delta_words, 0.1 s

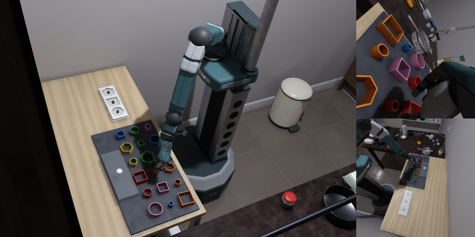R 70 1408 996, -37 93 -4, 5 -2 -100, 21, tips 15 21 124, 15 72 125, 6 43 75. Base. Camera 2287, 9 73 67, 99 -12 0

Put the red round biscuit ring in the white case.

R right 1 down 17 away 2 tipaway 1 ccw 5 tipleft 4 open 1t500500500i500500500m500500500 B500500500
